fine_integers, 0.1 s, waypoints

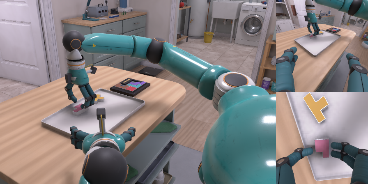R 602 -275 28, 0 -1 -100, -91 42 -1, 41, tips 0 -30 130, 12 28 131, -12 28 131. L 419 -36 96, 36 -87 -34, -93 -38 -2, 126, tips 0 75 145, 12 -74 147, -12 -74 147. Base. Camera 216 456 461, 20 -88 -43, -97 -23 1
60216,-27505,2830,16900,-26448,130,4074,0,-2957,12960,1151,2826,13094,-1152,2828,13099,41937,-3581,9643,17795,-12151,12714,12610,0,7514,14544,1151,-7410,14652,-1152,-7410,14652,0,0,0

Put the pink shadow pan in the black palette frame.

60022,-27551,1630,16781,-26470,44,4102,0,-2977,12963,1151,2817,13083,-1152,2819,13088,41943,-3588,9643,17796,-12151,12714,12610,0,7516,14543,1152,-7410,14652,-1151,-7410,14652,0,-1,-1
